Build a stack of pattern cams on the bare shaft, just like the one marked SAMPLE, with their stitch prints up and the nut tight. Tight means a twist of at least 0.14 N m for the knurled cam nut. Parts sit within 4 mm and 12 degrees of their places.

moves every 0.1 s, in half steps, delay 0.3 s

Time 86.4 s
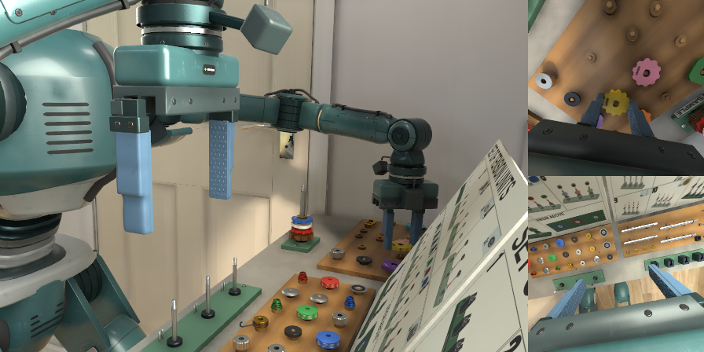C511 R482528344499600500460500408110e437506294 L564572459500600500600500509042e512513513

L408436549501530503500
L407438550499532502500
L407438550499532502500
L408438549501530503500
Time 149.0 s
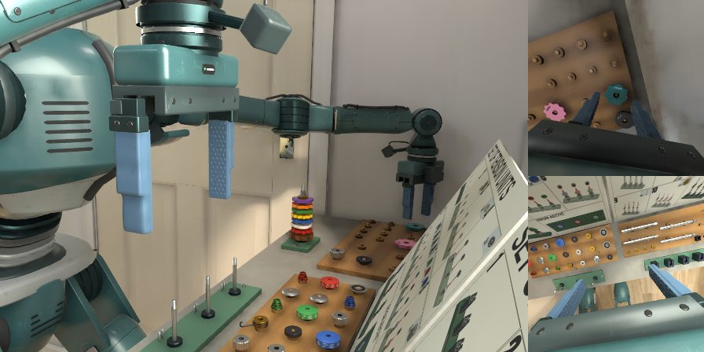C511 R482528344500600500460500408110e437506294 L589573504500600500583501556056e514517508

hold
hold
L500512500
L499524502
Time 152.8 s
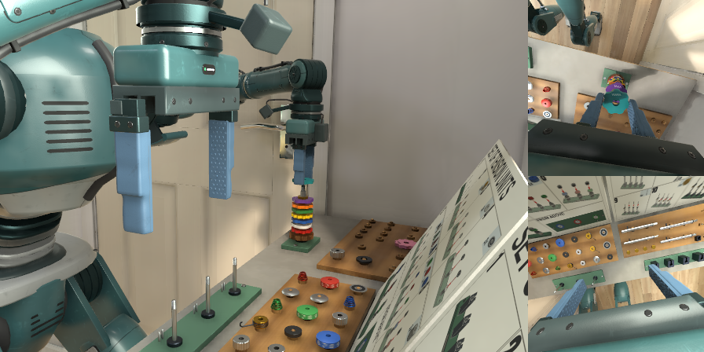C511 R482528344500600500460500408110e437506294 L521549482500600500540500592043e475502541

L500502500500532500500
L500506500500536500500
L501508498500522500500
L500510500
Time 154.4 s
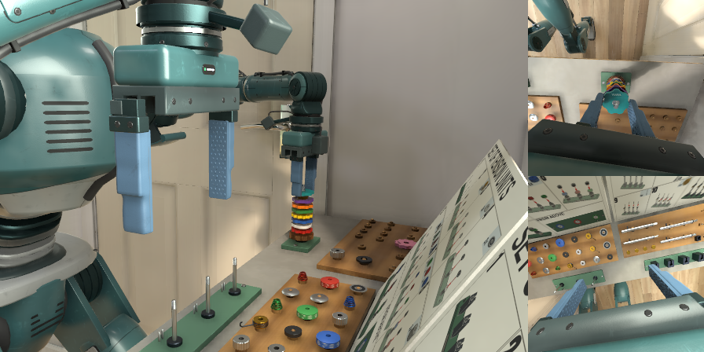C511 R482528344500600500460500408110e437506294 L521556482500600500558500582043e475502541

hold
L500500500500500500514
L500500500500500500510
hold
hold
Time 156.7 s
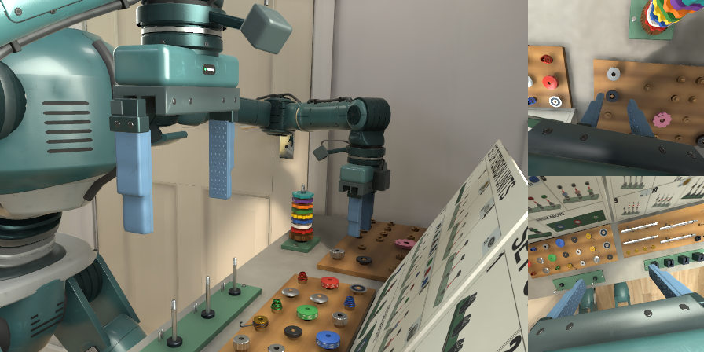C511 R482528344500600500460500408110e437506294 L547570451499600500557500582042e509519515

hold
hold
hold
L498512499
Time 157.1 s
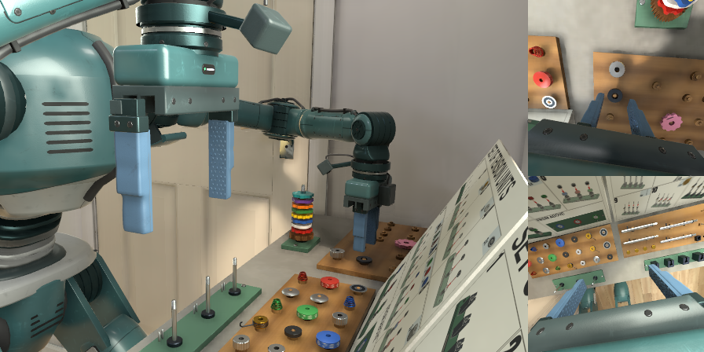C511 R482528344500600500460500408110e437506294 L548573451500600500557500582042e509520515

L498524499
L499532497
L501530498
L500518500
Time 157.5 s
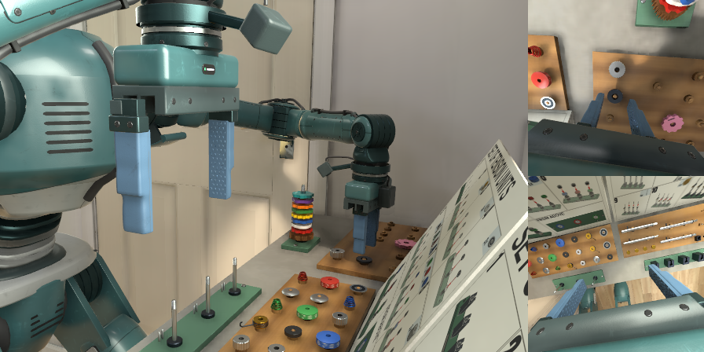C511 R482528344500600500460500408110e437506294 L548575451500600500557500582042e509520515

L500506500
L500500500
L500500500500500500475
hold
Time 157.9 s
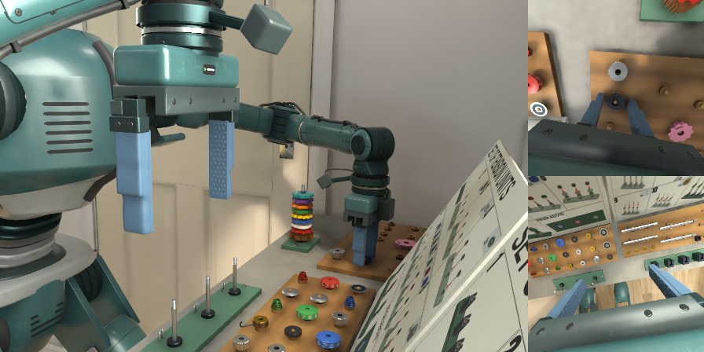C511 R482528344500600500460500408110e437506294 L548579451500600500557500582042e509522515

hold
hold
hold
hold
L499478502
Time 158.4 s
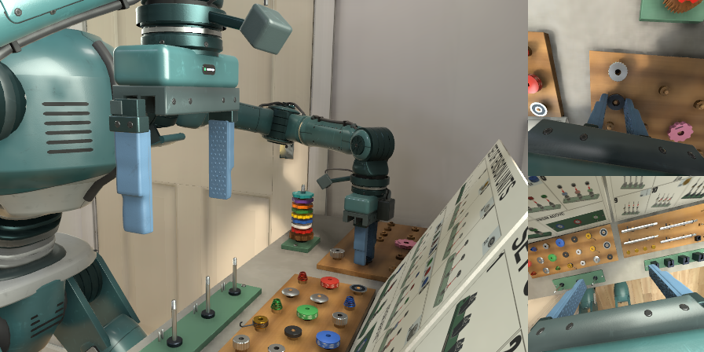C511 R482528344500600500460500408110e437506294 L548579451500600500557500582029e509522515

L494454506500508500500
L477434526500534500500
L457424549500562500500
L444420566499582502500
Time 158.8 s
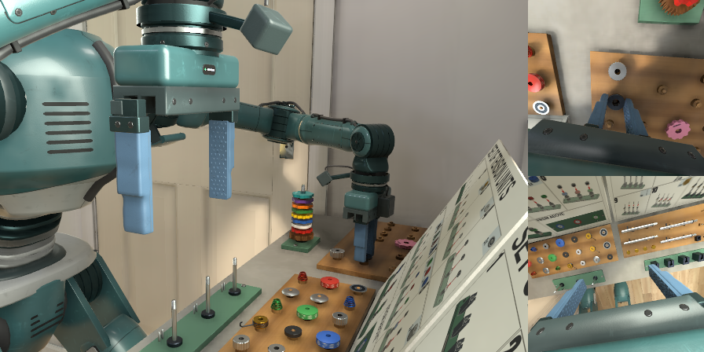C511 R482528344499600500460500408110e437506294 L547573452500600500562500579029e508520516

L437422574501592503500
L435422577501596503500
L435424577499596502500
L437430574499592502500
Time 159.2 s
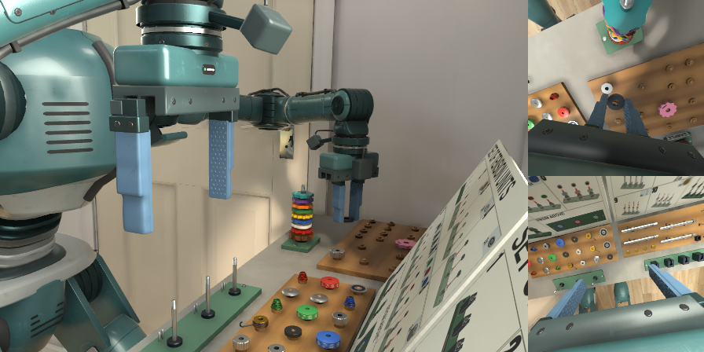C511 R482528344499600500460500408110e437506294 L535557466501600500595499530029e498512528

L442446565499582502500
L460486545502558501500
L478524524502532501500
L491532511501514503500
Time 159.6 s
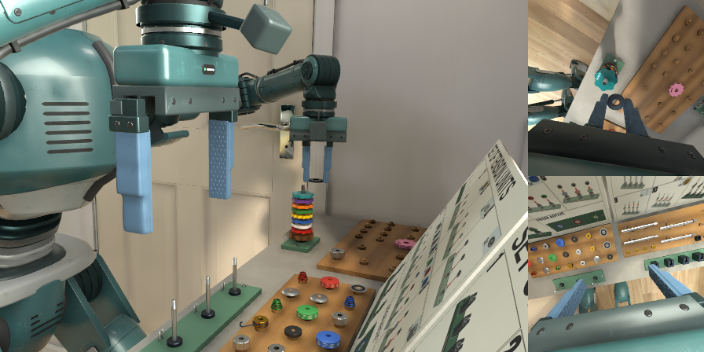C511 R482528344499600500460500408110e437506294 L522544480501600499595499469029e481505539

L498516503
hold
hold
hold
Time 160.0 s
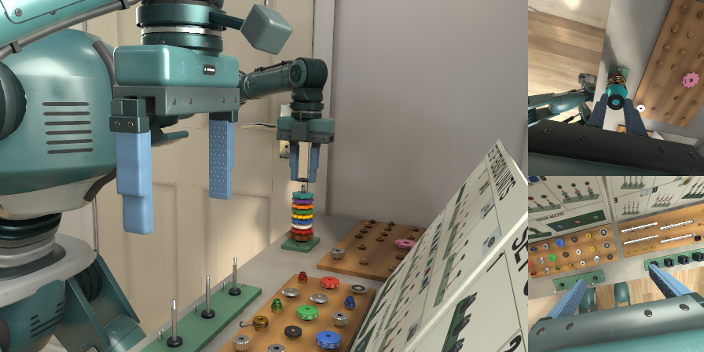C511 R482528344499600500460500408110e437506294 L521549482499600500591501460029e475503541

L501502498
L501504498
L500508500
L500510500
L500510500
L500510500
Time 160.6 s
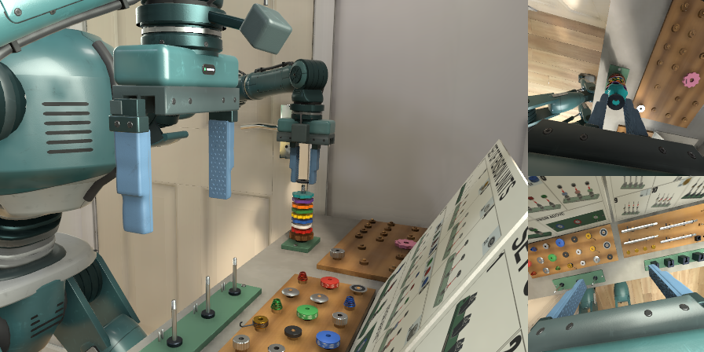C511 R482528344500600500460500408110e437506294 L521549482499600500592501460029e476503541

L500510500
L500510500
L500510500
L500508500
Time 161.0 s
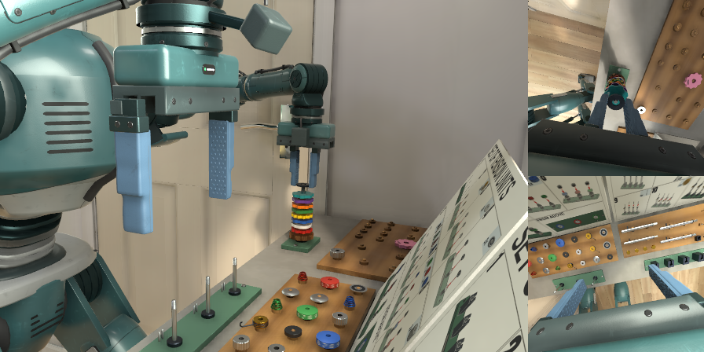C511 R482528344500600500460500408110e437506294 L521552482500600500592500460029e475503541

L500508500499500497500
L500508500
L499506502500500500500
hold
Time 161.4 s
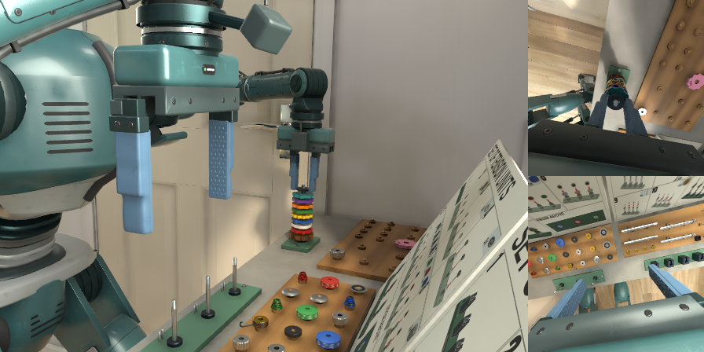C511 R482528344500600500460500408110e437506294 L521554482500600500592500460029e475503541

hold
hold
L500500500500500500514
L501500498500500500509
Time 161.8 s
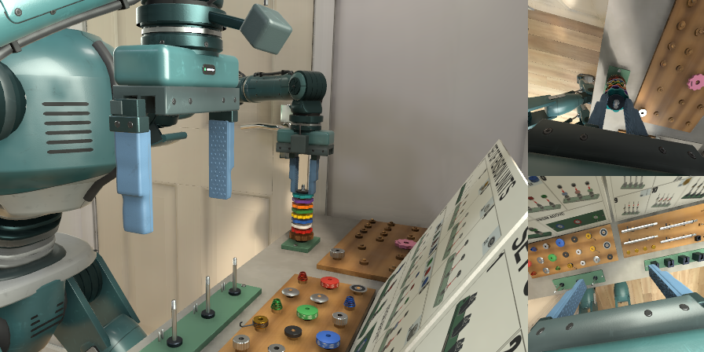C511 R482528344500600500460500408110e437506294 L521554482500600500592500460029e475503541

hold
L500500500
hold
hold
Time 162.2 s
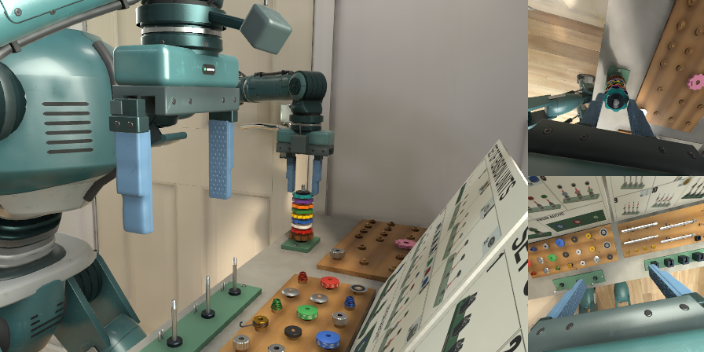C511 R482528344500600500460500408110e437506294 L521554482500600500592500460038e475503541

L500480500
L501460498500496500500
L506458490500478500505
L513472480500458500500
L520502468502434501500
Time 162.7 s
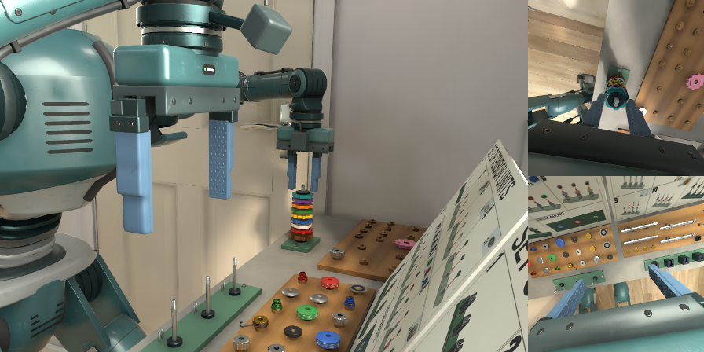C511 R482528344500600500460500408110e437506294 L521550482500600500592500461038e475503541

L524528458502416501497
L527542453503406499500
L527542453501404498500
L526542455501404498500e546518472
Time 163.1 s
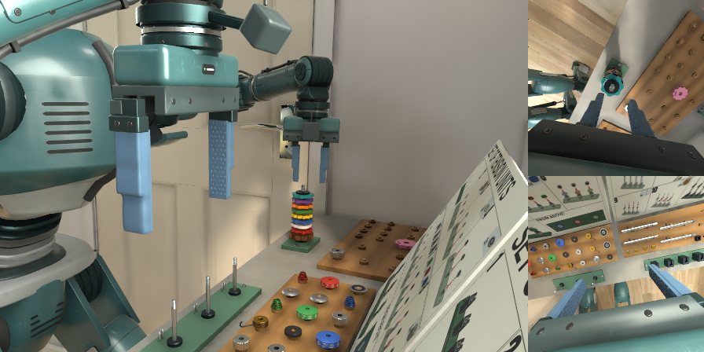C511 R482528344500600500460500408110e437506294 L525551474500600500599500512040e484506537

L526542455500406500500e542516470
L527542453501406498500e545516467
L526546455501408498500e540522466
L524550458501416498500
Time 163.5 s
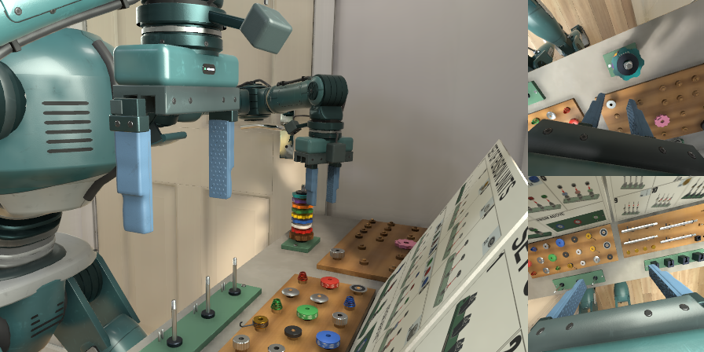C511 R482528344500600500460500408110e437505294 L531560464499600500568500573040e494510531

L519558467500428500500
L510548480498456499500
L504530493
L500512500
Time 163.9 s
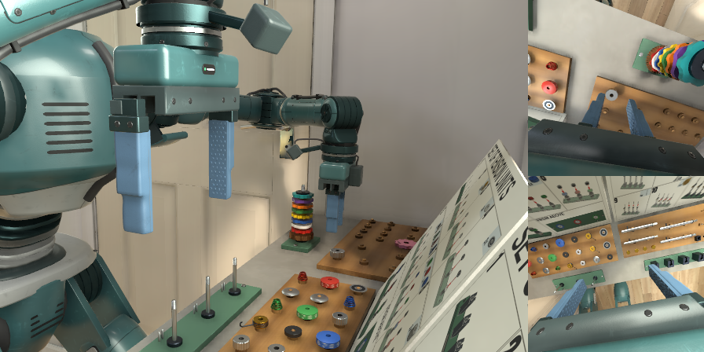C511 R482528344500600500460500408110e437506294 L535569457499600501523499597040e502516524

L500506500500500500500
hold
hold
hold
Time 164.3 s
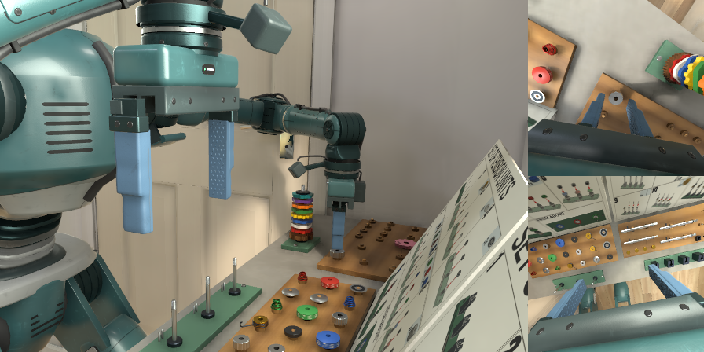C511 R482528344500600500460500408110e437506294 L536574456500600500515500599040e502517523

L500508500
L500518500
L500524500
L500522500
L500514500
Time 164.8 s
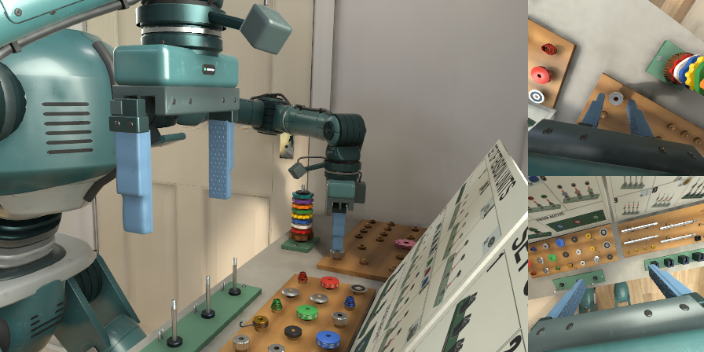C511 R482528344500600500460500408110e437506294 L536575456500600500515500599040e502518523

hold
hold
L500500500500500500475
hold
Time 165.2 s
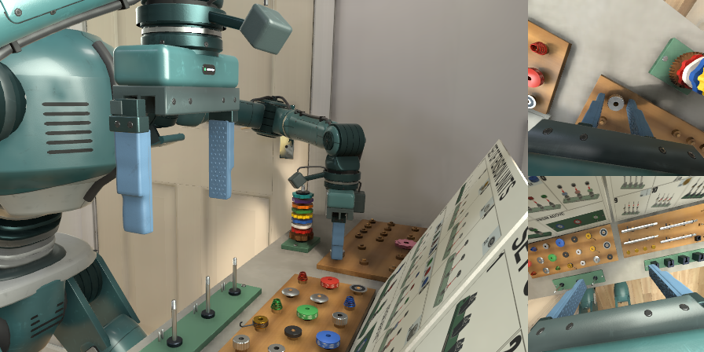C511 R482528344500600500460500408110e437506294 L536579456500600500515500599040e502518523

hold
hold
hold
hold
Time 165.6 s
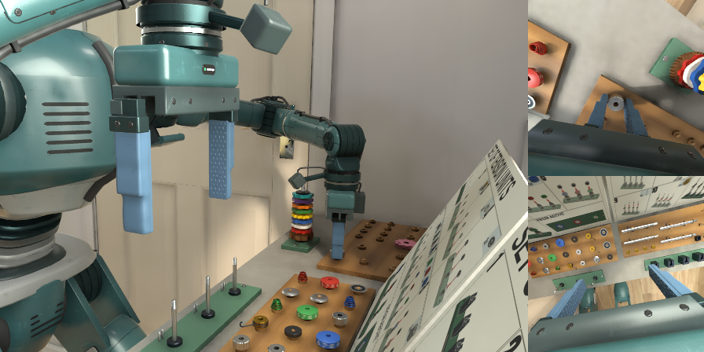C511 R482528344500600500460500408110e437506294 L536579456500600500515500599026e502518523

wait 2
L500480500500498500500
L497456505500492500500
L488430523500468500500
L476414542500440500500
L468408555500420500500
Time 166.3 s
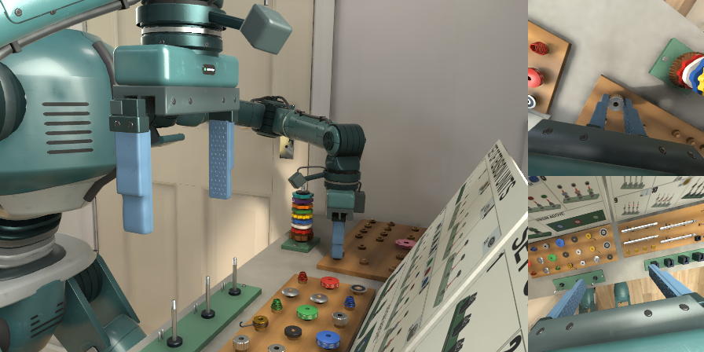C511 R482528344499600500460500408110e437506294 L536576456500600500514500599026e502517524

L463410562502410501500
L462412564502406501500
L462414564502406501500
L464432560502412501500
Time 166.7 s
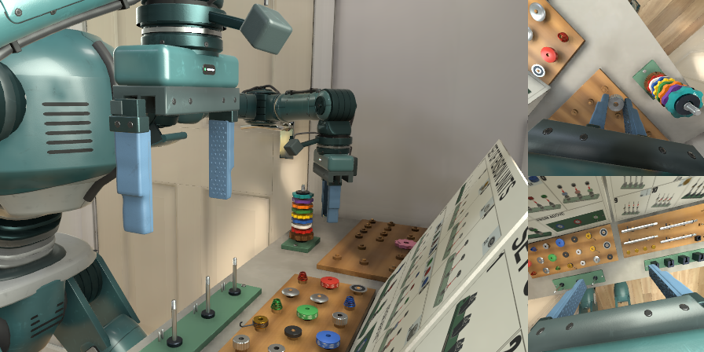C511 R482528344499600500460500408110e437506294 L530556467500600500461501592026e492510532

L470458555502422501500
L479504537501448503500
L489538517500474500500
L496538507500490500500
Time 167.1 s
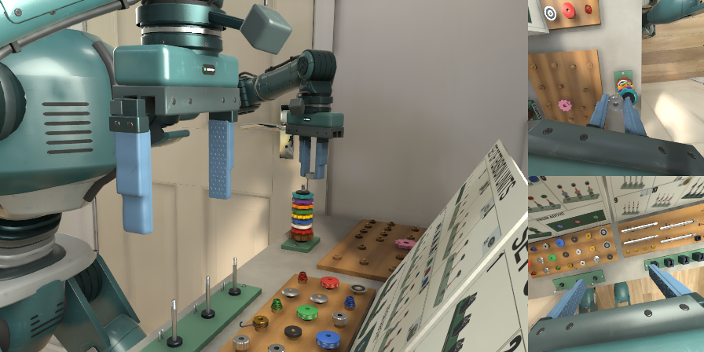C511 R482528344500600500460500408110e437506294 L523542478500600500418500557026e480504539

L499518502
L500506500
hold
hold
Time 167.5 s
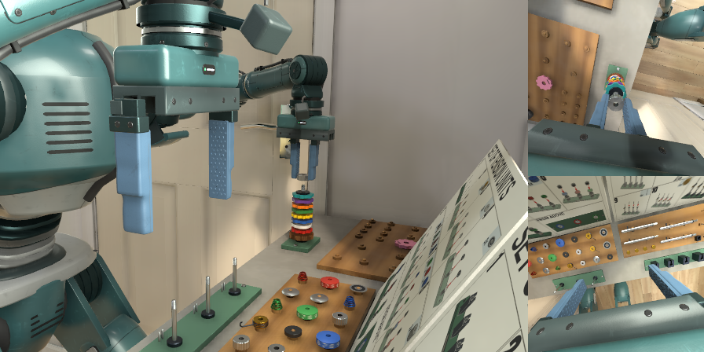C511 R482528344500600500460500408110e437506294 L521548482500600500408500540026e475503541

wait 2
L500502500
L500506500
L500508500
L500508500
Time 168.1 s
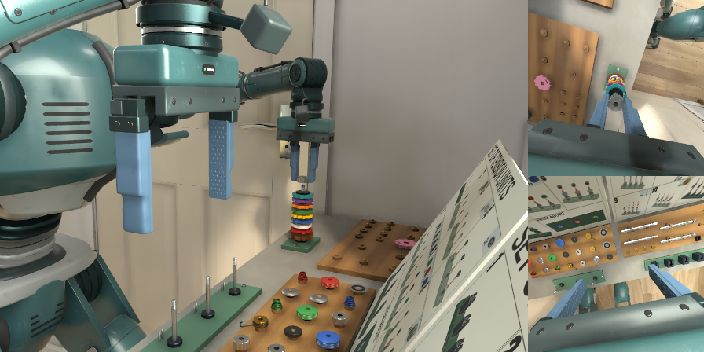C511 R482528344500600500460500408110e437506294 L521548482500600500408500540026e475503541

L500508500
L500510500
L502512501
hold
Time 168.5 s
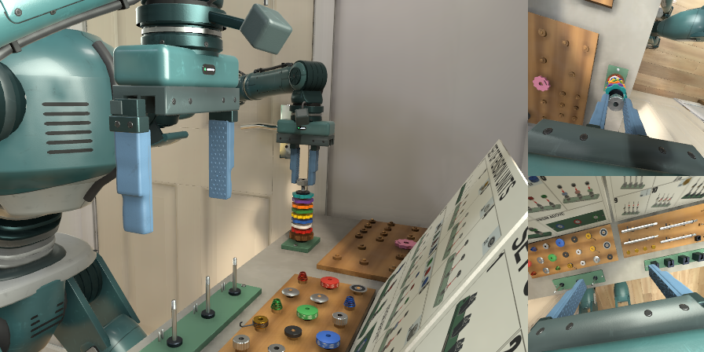C511 R482528344500600500460500408110e437506294 L521550482500600500408500540026e475503541

hold
L501502503
hold
hold
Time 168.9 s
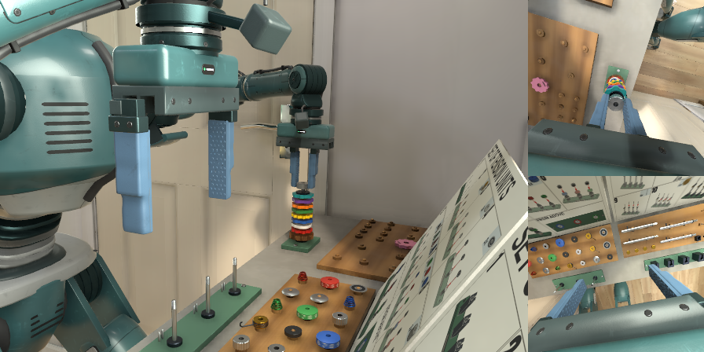C511 R482528344500600500460500408110e437506294 L521551482500600499409500540026e475503541

L499500502500546500500
L500500500500594500500
L500500500500614500500
L500500500500616500500
L500500500500616500500
L500500500500616500500
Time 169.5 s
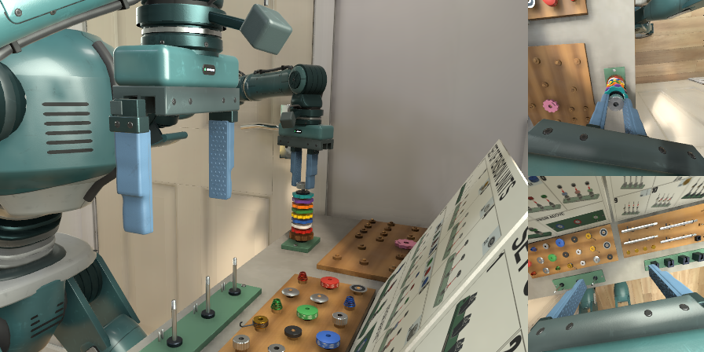C511 R482528344500600500460500408110e437506294 L521551482500600500442500581026e475503541

L500500500498616499500
L500500500497616501500
L501500498499616502500e503506502
L501500498497614501500
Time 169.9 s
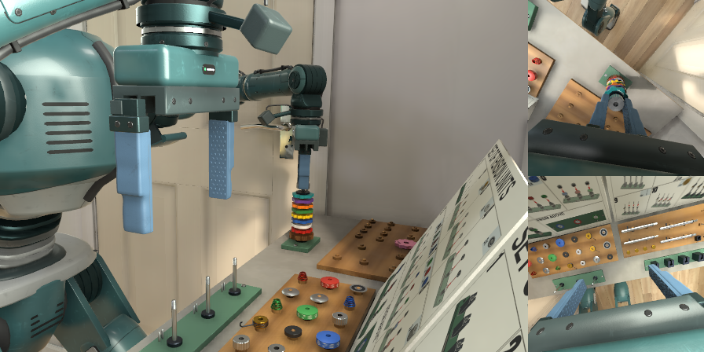C511 R482528344500600500460500408110e437506294 L521551482500600500522500598026e475502541

L501500498497616501500
L501500498497616501500
L501500498497616501500
L501500498499616502500
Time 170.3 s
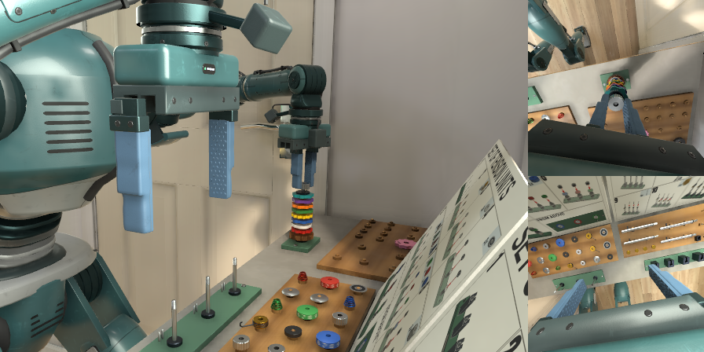C511 R482528344500600500460500408110e437506294 L521551482501600500587499549026e475503541

L499500497499616502500
L499500497497616501500
L499500497499616502500
L499502497499616502500e504506500
